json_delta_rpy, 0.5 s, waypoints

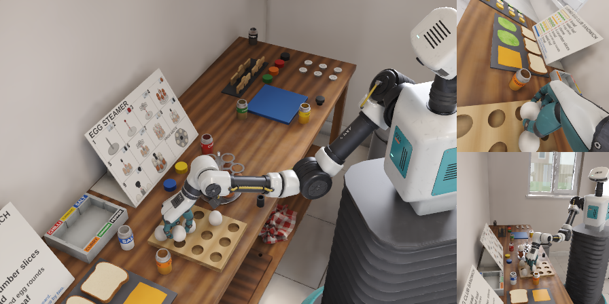R 636 -171 68, 0 0 -100, 96 26 0, 22, tips 15 21 124, 16 72 125, 7 45 63, -10 43 56, -22 41 51. Base. Camera 684 818 1268, -15 -73 -67, -98 21 -1

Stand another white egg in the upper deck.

{"arm": {"position": {"x": -57.0, "y": -75.5, "z": 70.7}, "rotation": {"roll": 0.0, "pitch": 0.1, "yaw": 0.1}, "grip": 0.06, "thumb": {"thumb_x": 0.7, "thumb_y": 13.6, "thumb_z": -2.9}, "index": {"index_x": 1.5, "index_y": -14.2, "index_z": -3.3}, "middle": {"middle_x": 0.0, "middle_y": 0.0, "middle_z": -0.1}, "ring": {"ring_x": -0.1, "ring_y": 0.4, "ring_z": -0.2}, "little": {"little_x": 0.3, "little_y": 0.0, "little_z": 0.0}}, "base": {"forward": 0.0, "left": -0.1, "turn_left": 0.0}}
